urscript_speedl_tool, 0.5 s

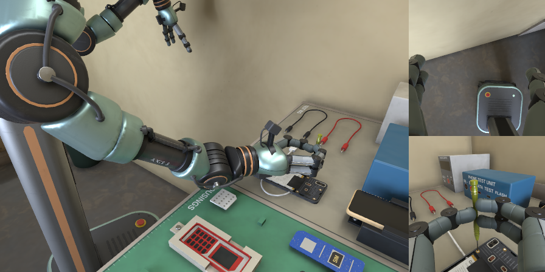R 239 318 476, 97 2 26, 26 -2 -96, 0, tips 0 -10 130, 12 6 131, -12 7 131. L -98 238 1098, 31 93 20, 54 0 -84, 126, tips 0 75 145, 12 -74 147, -12 -74 147. Base. Camera 398, 0 51 86, 100 0 0

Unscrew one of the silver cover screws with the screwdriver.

speedl(in_tool([0.001, -0.003, 0.000, 0.81, 0.01, -0.01]), a=5) # right
rq_move(255) # right
set_thumb([0.000, 0.000, 0.000]) # right
set_index([0.000, 0.000, 0.000]) # right
set_middle([0.000, 0.000, 0.000]) # right
speedl(in_tool([0.000, 0.001, 0.000, 0.00, 0.00, 0.00]), a=5) # left
rq_move(0) # left
set_thumb([0.000, 0.000, 0.000]) # left
set_index([0.000, 0.000, 0.000]) # left
set_middle([0.000, 0.000, 0.000]) # left
set_base([0.000, 0.000, 0.000])
